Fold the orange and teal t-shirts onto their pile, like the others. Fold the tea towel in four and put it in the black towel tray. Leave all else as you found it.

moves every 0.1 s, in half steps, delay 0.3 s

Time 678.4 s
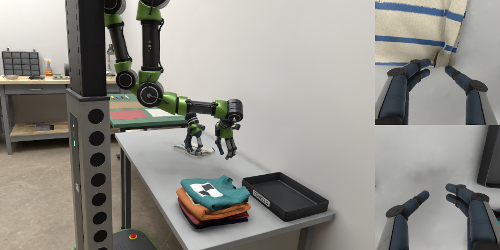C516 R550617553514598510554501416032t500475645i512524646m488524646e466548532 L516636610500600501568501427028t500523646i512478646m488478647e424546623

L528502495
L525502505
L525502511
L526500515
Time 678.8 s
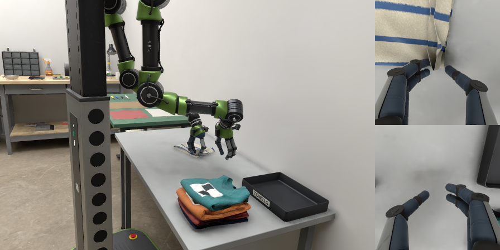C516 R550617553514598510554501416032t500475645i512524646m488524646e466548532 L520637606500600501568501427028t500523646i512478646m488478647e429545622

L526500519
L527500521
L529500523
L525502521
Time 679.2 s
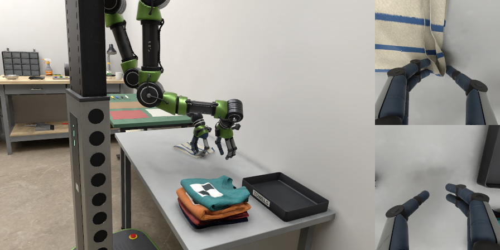C516 R550617553514598510554501416032t500475645i512524646m488524646e466548532 L524638608500600500568501427028t500523646i512478646m488478647e434544622

L525500521
L520500520
L520498520
L518500520
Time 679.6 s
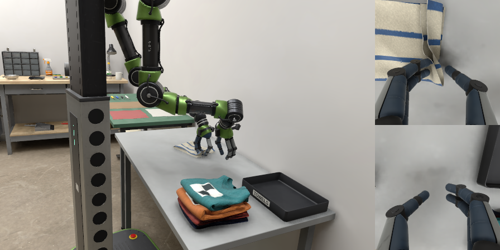C516 R550617553514598510554501416032t500475645i512524646m488524646e466548532 L529638611500600500568501427028t500523646i512478646m488478647e440542623

L520498520
hold
L507498507
hold
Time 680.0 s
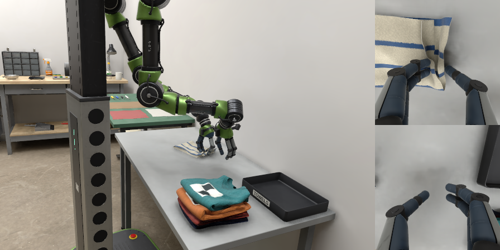C516 R550617553514598510554501416032t500475645i512524646m488524646e466548532 L532638614500600501568501427028t500523646i512478646m488478647e444540624

hold
hold
hold
L496500500502500502500t500497499i500501500m500502499
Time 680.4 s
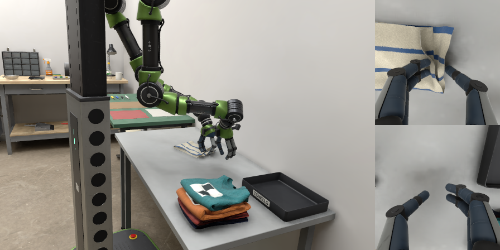C516 R550617553514598510554501416032t500475645i512524646m488524646e466548532 L534638616500600500568501427028t500523646i512478646m488478647e447539625

L496500502505500505500t500493498i500504499m500506498
L496500502507500505500t500490497i500507498m500508498
L496498502507500505500t500490497i500508498m500508498
L494496503505500505500m500506499
L494496503504500503500t500495499i500505499m500505499
Li500504499m500504499
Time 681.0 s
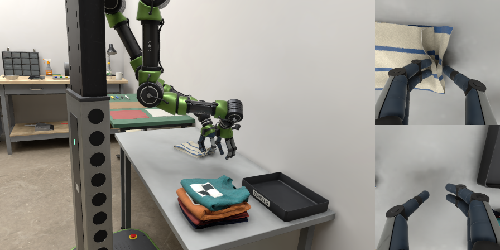C516 R550617553514598510554501416032t500475645i512524646m488524646e466548532 L534638616498600502568503427018t500517644i512482646m488483645e448538625

L495498505502500502500t500497499i500504499m500504499
Lt500497500i500504500
L495498505m500503500
Lt500497500
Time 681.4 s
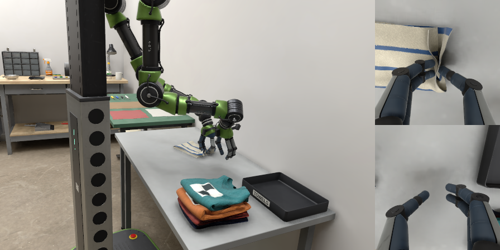C516 R550617553514598510554501416032t500475645i512524646m488524646e466548532 L533638616496600505568507427004t500510642i512488644m488489644e448538624

Lt500496499i500503499m500504499
Li500503499m500504499
Li500503499m500504499
Lt500497499
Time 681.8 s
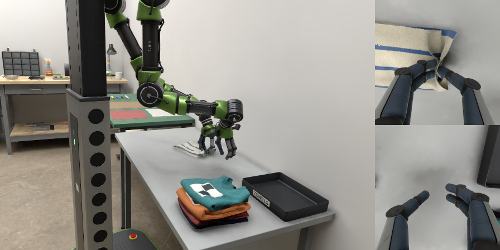C516 R550617553514598510554501416032t500475645i512524646m488524646e466548532 L533638617495600505568507427000t500508642i512491644m488491645e448538624

Lm500504499
Lt500496499i500503500
hold
Li500504499
Lt500495498m500505498
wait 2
L491482507502500502500
L484462514505500505500
L473440525507500505500
L464426535507500505500
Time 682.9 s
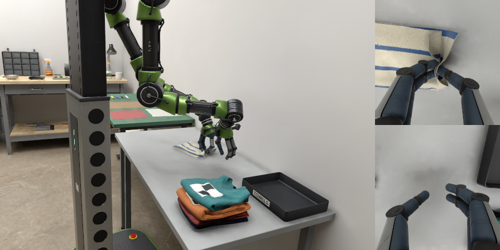C516 R550617553514598510554501416032t500475645i512524646m488524646e466548532 L533638617495600505568507427000t500507643i512492645m488493645e448538624

L459418541507500505500
L455414546
L452414552
L445414559502500504500
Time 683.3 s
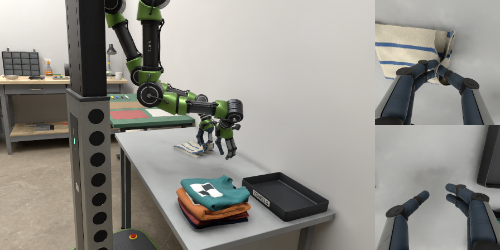C516 R550617553514598510554501416032t500475645i512524646m488524646e466548532 L529629621493599508568511427000t500507643i512492645m488493645e441541625

L439414564
L435414566
L434420568
L434428568
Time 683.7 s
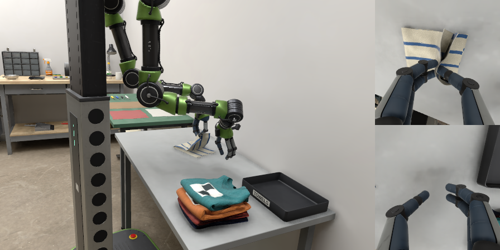C516 R550617553514598510554501416032t500475645i512524646m488524646e466548532 L522616629491599510568513428000t500507643i512492645m488493645e431545626

L446448555
L468470532
L502496496502500504500
L532518464507500505500
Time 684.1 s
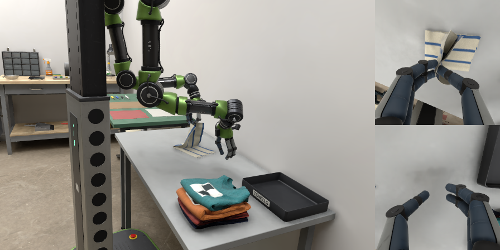C516 R550617553514598510554501416032t500475645i512524646m488524646e466548532 L512604639491599510568514428000t500507643i512492645m488493645e422547627

L546536450509500509500
L546550448509500509500
L541556453509500509500
L535558458509500507500
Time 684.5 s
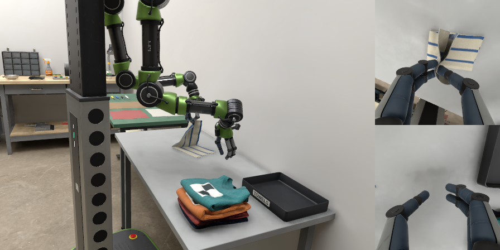C516 R550617553514598510554501416032t500475645i512524646m488524646e466548532 L512604639489599512567516428000t500507643i512492645m488493645e421547627

L531560460509500507500
L530560462509500507500
L530562464509500507500
L528562466509500507500
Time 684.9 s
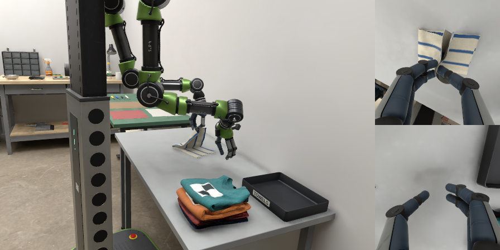C516 R550617553514598510554501416032t500475645i512524646m488524646e466548532 L519612632484597517566524429000t500507643i512492645m488493645e430545626

L527558471509500507500
L523554473507500505500
L519550476506500503500
L517546478504500503500
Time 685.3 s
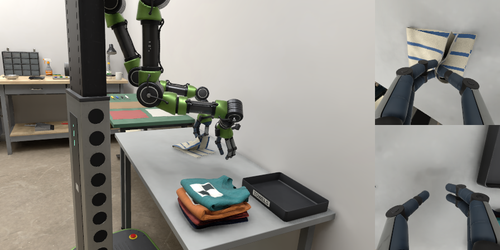C516 R550617553514598510554501416032t500475645i512524646m488524646e466548532 L524622627479595522565530430000t500507643i512492645m488493645e439542624

L510532485
L505518491
hold
hold
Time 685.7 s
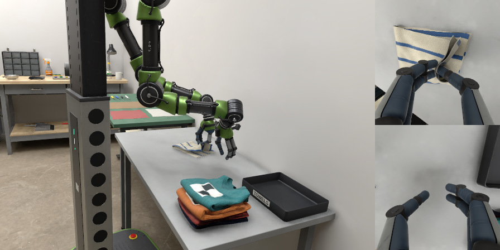C516 R550617553514598510554501416032t500475645i512524646m488524646e466548532 L527630623476594525564535432000t500507643i512492645m488492645e448538622

hold
hold
L488464520495498493500
L478430537489496489500
L469414548486494486500
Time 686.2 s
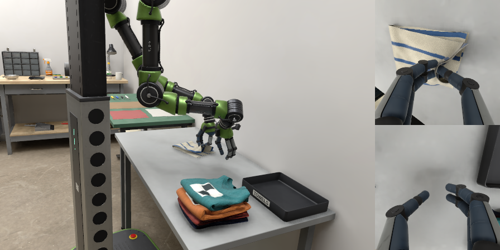C516 R550617553514598510554501416032t500475645i512524646m488524646e466548532 L528632622476594525564535432000t500507643i512492645m488492645e451537622

L466418550488494487500
L467430548491494489500
L471434548491494491500
L470430552491494491500
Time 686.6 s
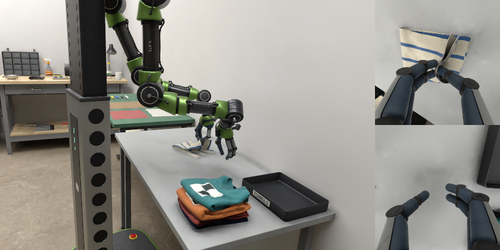C516 R550617553514598510554501416032t500475645i512524646m488524646e466548532 L525623627481596520567528431000t500507643i512492645m488492645e442541624

L466426556491494493500
L471440548
L483462530
L500496504502498502500
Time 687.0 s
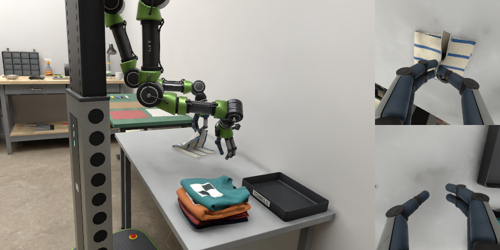C516 R550617553514598510554501416032t500475645i512524646m488524646e466548532 L521612634486598514571520432000t500507643i512492645m488492645e432544626

L516524484505500505500
L529542470507500507500
L532550466509500509500
L530554464509500509500
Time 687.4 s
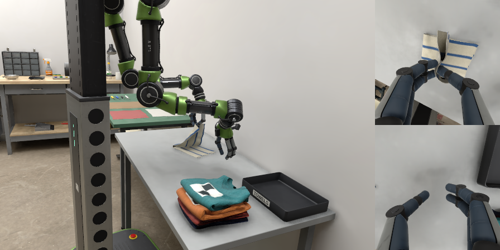C516 R550617553514598510554501416032t500475645i512524646m488524646e466548532 L519607638486598512572518433000t500507643i512492645m488493645e428545627

L526558463509502509500
L524560463509502509500
L522560463509504507500
L518556468509504507500
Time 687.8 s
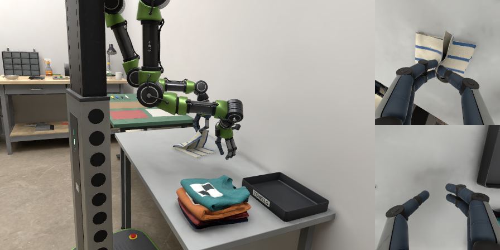C516 R550617553514598510554501416032t500475645i512524646m488524646e466548532 L524615634481597517571525434000t500507643i512492645m488492645e436543627

L514552468507504505500
L511548471504504503500
L509544473504502503500
L506532481502502502500
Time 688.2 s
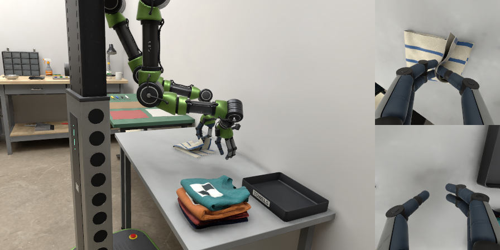C516 R550617553514598510554501416032t500475645i512524646m488524646e466548532 L527624628477595522568532434000t500507643i512492645m488492645e445540625

hold
hold
hold
hold
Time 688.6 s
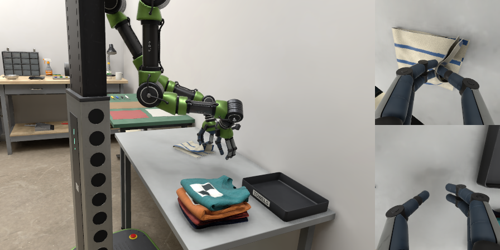C516 R550617553514598510554501416032t500475645i512524646m488524646e466548532 L529631624475594524567535434000t500507643i512492645m488492645e452536623

hold
L505510487500502500500
L513520476500504500500
L515526470498504498500
L511524475498504496500
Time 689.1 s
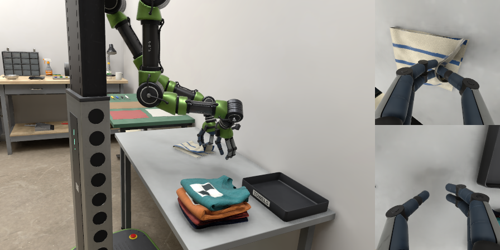C516 R550617553514598510554501416032t500475645i512524646m488524646e466548532 L529632624475594524567535434000t500507643i512492645m488492645e453535623

L506522479495504495500
L504520483495504495500
L503516488489502489500t500499499i500502499m500502499
L503508490484502484500t500505502i500496501m500496501
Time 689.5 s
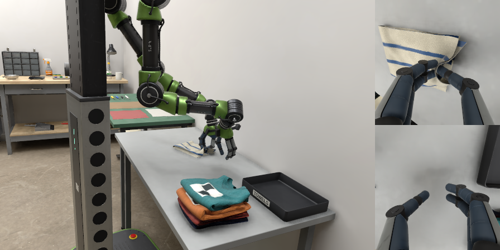C516 R550617553514598510554501416032t500475645i512524646m488524646e466548532 L532636620476594524565534432000t500507643i512492645m488492645e459532621

L505502489480500480500t500511503i500491502m500491502
L507500489477500479500i500492502
L510498487475500477500t500510501i500491501m500491501
L512498484475500477500t500504500i500496500m500496500
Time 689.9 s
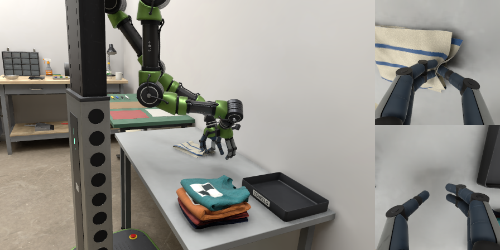C516 R550617553514598510554501416032t500475645i512524646m488524646e466548532 L533638618482597519566526430001t500509644i512491645m488491645e460531621

L516498482479500478500t500505500i500494500m500494500
L518496480482500482500m500496500
L519498478486500486500t500504500i500496500m500496500
L519498476489500489500
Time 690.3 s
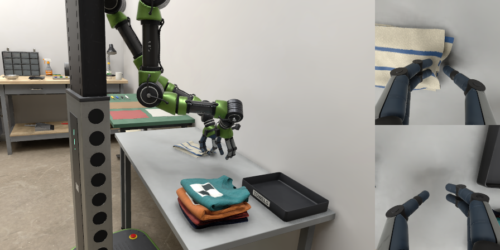C516 R550617553514598510554501416032t500475645i512524646m488524646e466548532 L535638615494600507568509427021t500520645i512482646m488482647e453535623

L521498475491500491500
L521496475493500493500
L519492476
L516484478t500501500i500499500m500499500
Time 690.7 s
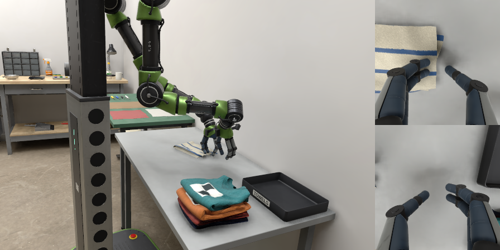C516 R550617553514598510554501416032t500475645i512524646m488524646e466548532 L538638612501600499568499427029t500524645i512477647m488477647e453536624

L508466485498496498500
L501450492498492500500
L494454499
hold
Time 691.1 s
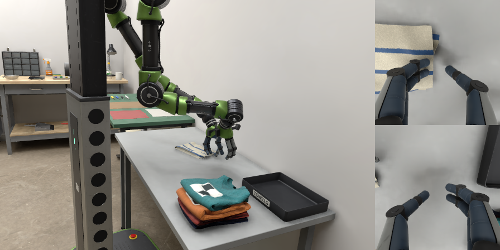C516 R550617553514598510554501416032t500475645i512524646m488524646e466548532 L542637608503600497568495427031t500524645i512477647m488477647e456534623

hold
hold
hold
hold
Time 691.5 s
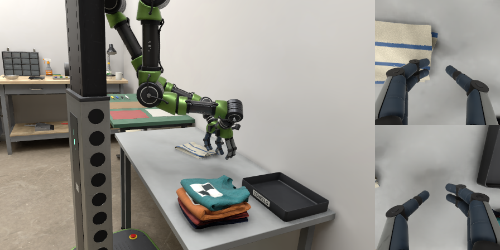C516 R550617553514598510554501416032t500475645i512524646m488524646e466548532 L542631607503600496571495429032t500525646i512476647m488476647e450537623

R476502537500512504500t500498500i500502500m500502500 L460492523500486500500t500502500i500498500m500498500
R452506574499526508500 L423486545500472500500
R432510607499536512500 L389480566500458500500
R424510620499542512500 L376476571500454498500
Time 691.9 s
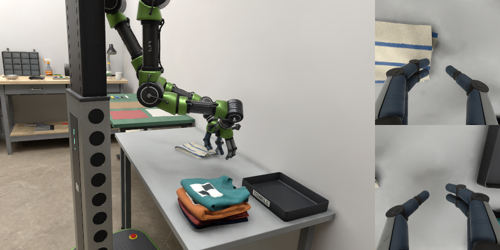C516 R550617553514598510554501416032t500475645i512524646m488524646e466548532 L542631607503600496571495430032t500525646i512476647m488476647e450537623

R420510624501542512500 L372476574502452498500
R422512624502544514500 L374476573502452500500
R424512624502544514500 L376476573502450500500
R426514624502544514500 L376476573500450500500
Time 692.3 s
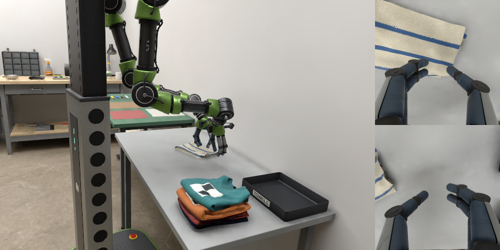C516 R541619568510599507538503407035t500473645i512526646m488526647e460548530 L526628617504600497584495445035t500527646i512474647m488474647e431545624

R426512626502544514500 L374478573500450500500
R428512619503540512500 L380478571500454500500
R444506589503530508500 L409484551500466502500
R466504552
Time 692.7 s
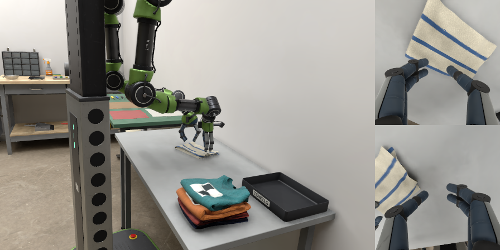C516 R529621587504600504515504401035t500473645i512526646m488526647e456547526 L508625628505600498595495469035t500527646i512474647m488474647e408548623

L479496511502492502500
R495500507 L494498503
hold
hold
